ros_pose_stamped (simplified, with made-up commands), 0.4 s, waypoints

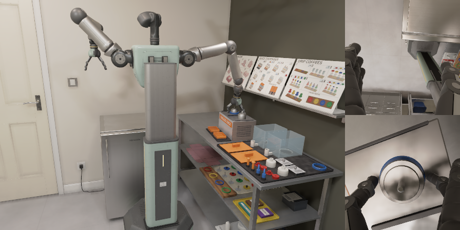R 203 -745 188, 34 -14 -93, -37 -93 0, 82, tips 0 -51 145, 23 86 142, 0 48 146, -23 87 141. L 391 400 564, 0 0 -100, 0 -100 0, 126, tips 0 76 145, 23 -74 147, 0 -74 147, -23 -74 147. Base. Camera -1610 358 728, 92 -27 -27, -28 -96 1
right_pose: {position: {x: 0.2028, y: -0.7449, z: 0.1879}, orientation: {x: 0.965, y: -0.186, z: 0.183, w: 0.035}}
right_gripper: {position: 0.0817}
right_thumb: {thumb_x: 0.0000, thumb_y: -0.0510, thumb_z: 0.1449}
right_index: {index_x: 0.0230, index_y: 0.0857, index_z: 0.1421}
right_middle: {middle_x: 0.0000, middle_y: 0.0484, middle_z: 0.1464}
right_ring: {ring_x: -0.0230, ring_y: 0.0868, ring_z: 0.1414}
left_pose: {position: {x: 0.3910, y: 0.3997, z: 0.5642}, orientation: {x: 1.000, y: 0.000, z: -0.001, w: 0.000}}
left_gripper: {position: 0.1261}
left_thumb: {thumb_x: 0.0000, thumb_y: 0.0757, thumb_z: 0.1449}
left_index: {index_x: 0.0230, index_y: -0.0741, index_z: 0.1465}
left_middle: {middle_x: 0.0000, middle_y: -0.0741, middle_z: 0.1465}
left_ring: {ring_x: -0.0230, ring_y: -0.0741, ring_z: 0.1465}
base: {forward: 0.0000, left: 0.0000, turn_left: 0.000}

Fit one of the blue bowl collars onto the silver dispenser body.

right_pose: {position: {x: 0.2024, y: -0.7448, z: 0.1864}, orientation: {x: 0.964, y: -0.187, z: 0.184, w: 0.031}}
right_gripper: {position: 0.1024}
right_thumb: {thumb_x: 0.0000, thumb_y: -0.0587, thumb_z: 0.1449}
right_index: {index_x: 0.0230, index_y: 0.1012, index_z: 0.1309}
right_middle: {middle_x: 0.0000, middle_y: 0.0626, middle_z: 0.1456}
right_ring: {ring_x: -0.0230, ring_y: 0.1022, ring_z: 0.1290}
left_pose: {position: {x: 0.3910, y: 0.3993, z: 0.5644}, orientation: {x: 1.000, y: 0.000, z: -0.001, w: 0.000}}
base: {forward: -0.0002, left: -0.0001, turn_left: 0.000}
